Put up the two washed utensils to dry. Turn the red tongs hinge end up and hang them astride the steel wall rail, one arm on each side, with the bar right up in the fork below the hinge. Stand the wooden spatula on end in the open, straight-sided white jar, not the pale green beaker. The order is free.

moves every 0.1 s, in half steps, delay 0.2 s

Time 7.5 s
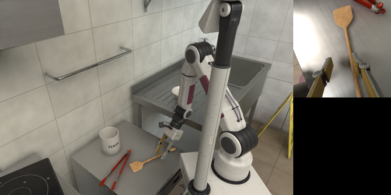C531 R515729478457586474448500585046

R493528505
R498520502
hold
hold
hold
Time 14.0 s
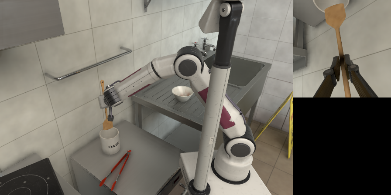C531 R442663501470562572408500461011

R495588507
R492594509
R492594511
R491590515502498500500
R491582517
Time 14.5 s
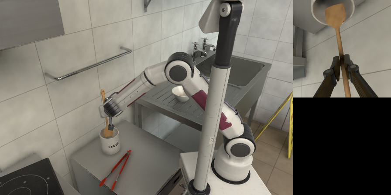C531 R441679503470562573408501461011

R491572519
R491556517502500500500
R494542513
R496526510
R499516506
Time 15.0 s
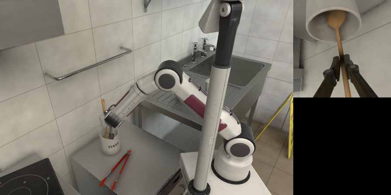C531 R439695507470561573408502461011

hold
hold
hold
R500500500500500500536
hold
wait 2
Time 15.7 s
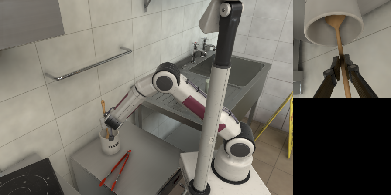C531 R439698508470561573408502461011

hold
hold
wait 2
R503494492
R507486483
R514472466500502502500
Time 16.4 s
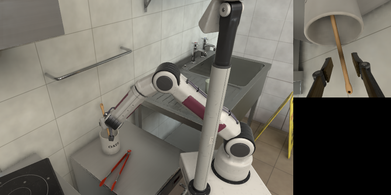C531 R439698508470561573408502461047

R521466457497506504500
R528468456494518511500
R532478465489528518500
R534492475486540526500
R535502485483548532500
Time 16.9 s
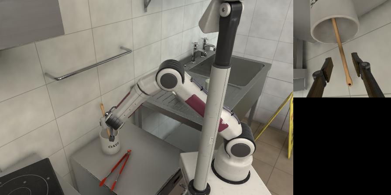C531 R441693502470561573407500462047

R536508492482554534500
R538510492482556536500
R538512492482558536500
R538512490482558536500
R538512490482556536500
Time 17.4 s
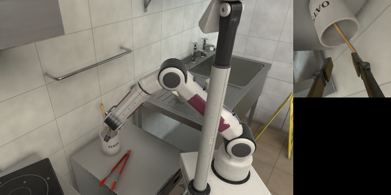C531 R450692497482564574403474499047

R538512490482556536500
R536514492482556536500
R534516491482558534500
R532516491482558534500
R530518491484558534500
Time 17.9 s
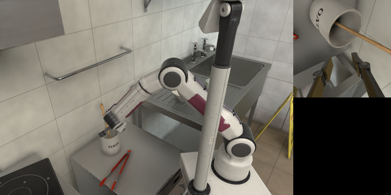C531 R458695495494571570422453541047

R528518490484558534500
R526520490485560532500
R524520490485560532500
R522522489485560530500
R522522491487560528500
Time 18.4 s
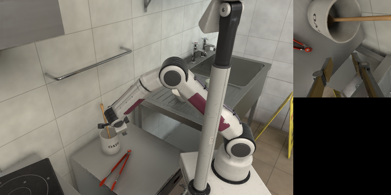C531 R464699494503578563457445571047

R520522489487562528500
R520520487487562528500
R522518487486562526500
R524516488486562526500
R524514488486562524500
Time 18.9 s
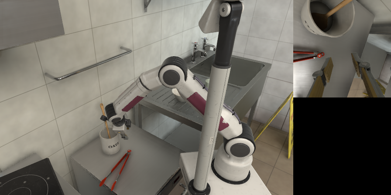C531 R469704491511586550510449585047

R523512485488564524500
R523512485488564522500
R521512485488564522500
R521512485488564522500
R516512486488564522500
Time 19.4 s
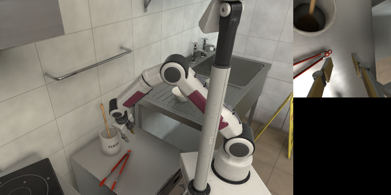C531 R474707488515592535557463573047

R512516488489564520500
R508520491489564520500
R503524492489566518500
R497530495487566518500
R490534498487566518500
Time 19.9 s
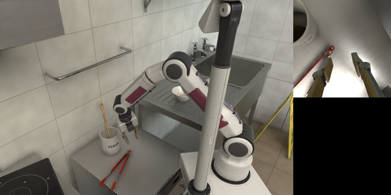C531 R477710485513597521590480540047

R483540503487566518500
R479542507489566516500
R476544508490562514500
R476540510490556514500
R480534511492544511500
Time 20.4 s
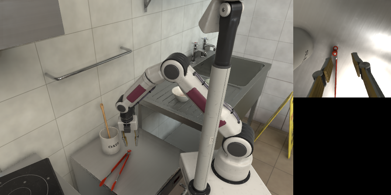C531 R475717485507600507600494493047

R485524508495532507500
R491514505
hold
R500500502500502502500
hold
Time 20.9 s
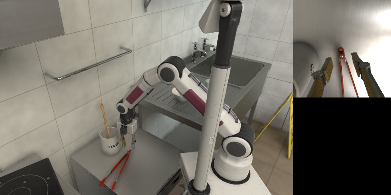C531 R471724487501600500593499462047

hold
hold
R500508500500498500491
R500518500
R500534498
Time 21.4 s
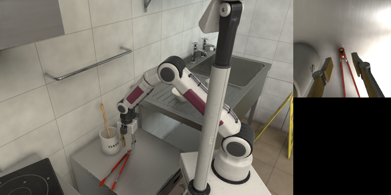C531 R471724487500600500592500462047

R500546498500500500500
R500550498
R500546500
R500534500
R500522502
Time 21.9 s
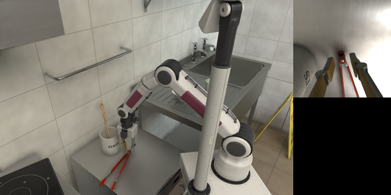C531 R471732487500600500593500462038

hold
hold
R500500500
hold
hold
R500500500500500500462
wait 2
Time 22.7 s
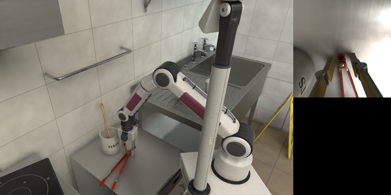C531 R471736487500600500593500462038

hold
hold
hold
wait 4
R502498500503500509500
R503494505505498517500
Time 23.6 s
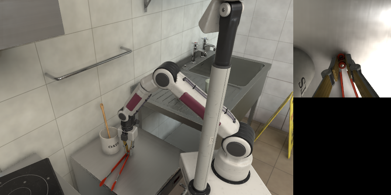C531 R471736487500600500593500462017

R510484514513498531500
R516476525520496538500
R518472527522496536500
R513476520518496525500
R508482511514498516500
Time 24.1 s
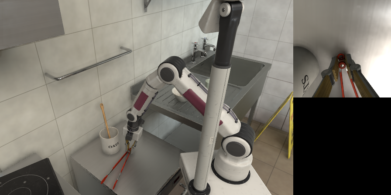C531 R473733490482598509591520464017

R505484509511498510500
R503486507509498510500
R500486502506498511500
R500486500508498511500
R502486502508498511500
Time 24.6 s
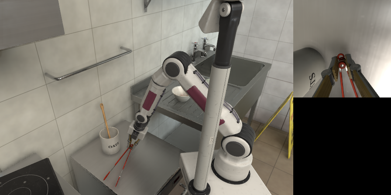C531 R474729492471594517589533469018

R503486505511498510500
R503484507512496512500
R498464510525492522500
R492440509535486532500
R485418506546478538500
